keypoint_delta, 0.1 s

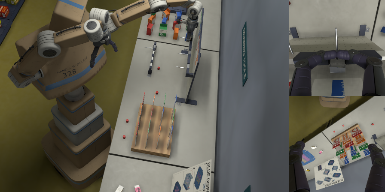R -106 1192 1051, 6 100 -7, 71 0 71, 126, tips 0 -74 146, 0 74 147. L 367 1442 1451, 0 100 0, 16 0 99, 0, tips 0 7 130, 0 -6 131. Base. Camera 1729, 6 82 57, 100 -7 0

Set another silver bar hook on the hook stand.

R500500500 L500505500500499500500499500t500486490i500523481 B500500500
